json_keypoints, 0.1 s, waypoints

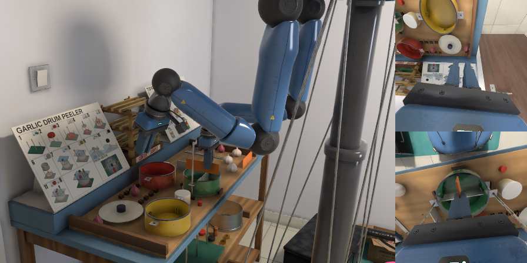R 374 -48 898, -1 0 -100, -1 100 0, 2. L 409 367 1095, 39 -8 -92, 20 98 0, 14. Base. Camera -168 1253 1480, 40 -87 -30, -91 -42 3
{"right": {"points": [375.0, -48.5, 1017.8, 374.2, -58.9, 897.7, 374.1, -37.1, 897.8]}, "left": {"points": [362.3, 375.8, 1205.0, 412.4, 383.3, 1094.9, 405.5, 349.9, 1094.7]}, "base": [0.0, 0.0, 0.000]}

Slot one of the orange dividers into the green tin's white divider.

{"right": {"points": [376.8, -48.4, 1017.5, 374.9, -58.3, 897.5, 374.8, -37.9, 897.6]}, "left": {"points": [362.1, 375.3, 1204.6, 412.2, 383.0, 1094.4, 404.9, 349.6, 1094.1]}, "base": [0.1, -0.2, 0.000]}
